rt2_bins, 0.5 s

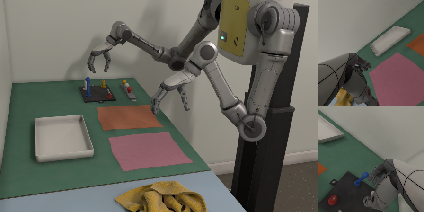R 588 -475 939, 1 0 -100, 100 1 1, 43, tips 14 21 134, 25 80 135, 7 80 135, -11 78 131. L 445 198 990, 0 0 -100, -100 0 0, 104, tips 9 10 133, 25 -112 135, 6 -113 135, -11 -113 131. Base. Camera 880 1317 1477, -31 -88 -37, -95 31 5

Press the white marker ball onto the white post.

0 47 101 107 128 128 128 141 128 129 128 128 128 128 128 128 128 128 128 128 128 128 128 128 128 128 0 128 128 128 128 128 128 128 128 128 128 128 128 128 128 128
